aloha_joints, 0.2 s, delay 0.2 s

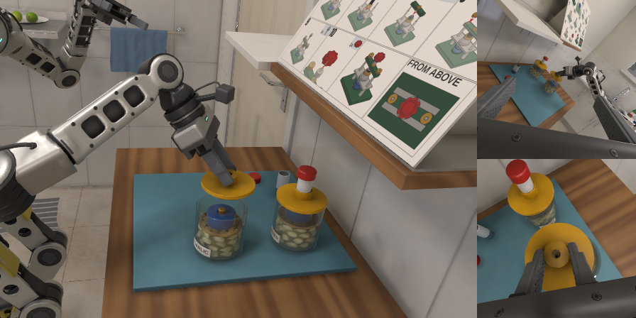R joints 50 60 -29 102 -133 91 44, 534 -419 169, 56 -24 -80, -39 -92 0, 33. L joints 36 37 4 130 -87 70 19, 398 124 351, 44 -89 -11, -79 -44 43, 110. Torso joints 385. Base. Camera 327 -1006 516, 32 83 -45, 95 -31 10
[0.632, 0.643, 0.063, 2.277, -1.520, 1.218, 0.330, 1.00, 0.867, 1.049, -0.513, 1.787, -2.327, 1.594, 0.775, 0.30, 0.385, 0.000, 0.000, 0.000]

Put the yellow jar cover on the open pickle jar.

[0.632, 0.644, 0.062, 2.278, -1.521, 1.218, 0.331, 1.00, 0.766, 1.124, -0.484, 1.817, -2.305, 1.521, 0.800, 0.00, 0.385, 0.000, 0.000, 0.000]
